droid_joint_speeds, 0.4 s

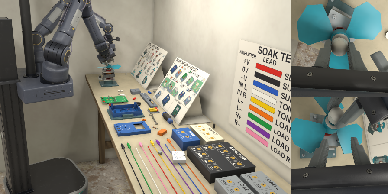R joints -45 49 -30 115 -45 -29 -8, 509 51 176, 54 54 -64, 84 -29 47, 40. L joints -8 46 8 84 -29 60 36, 530 111 176, -1 0 -100, 8 -100 0, 29. Torso joints 575. Base. Camera -445 -1731 646, 55 77 -34, 82 -57 3

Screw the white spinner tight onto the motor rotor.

[0.00, 0.00, 0.00, 0.00, 0.00, 0.00, 0.00, 0.63, 0.00, 0.03, -0.02, 0.03, -0.03, -0.08, 0.03, 1.00, 0.000, 0.000, 0.000, 0.000]
